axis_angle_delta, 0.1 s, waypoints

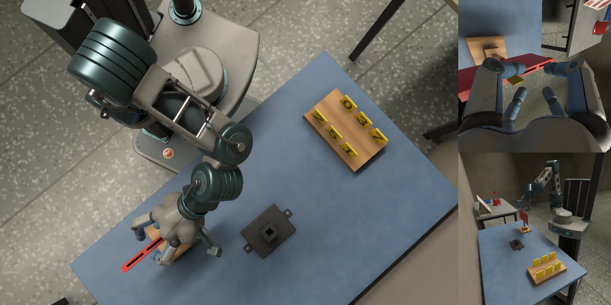R 162 -384 256, -29 -62 -73, -86 -17 49, 52, tips 0 -35 158, 35 0 157, 0 35 157, -35 0 157. Base. Camera 283 -247 1090, -7 12 -99, 90 44 -1

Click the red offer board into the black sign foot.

position: -0.1 -0.4 -1.9; rotation: 0.60 0.30 0.74 0.8; gripper: 5.2; thumb: 0.0 -0.1 0.0; index: 0.0 0.0 0.0; middle: 0.0 0.0 0.0; ring: 0.0 0.0 0.0
base: 0.0 0.0 0.0
